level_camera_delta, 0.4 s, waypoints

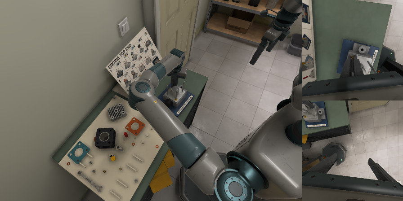R 525 661 648, 0 100 0, 79 0 62, 128. L 92 901 649, 0 100 0, 96 0 -29, 10. Base. Camera 988, -6 86 52, 100 6 0

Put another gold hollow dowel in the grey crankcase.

R500500500 L500493500500500500512 B500500500
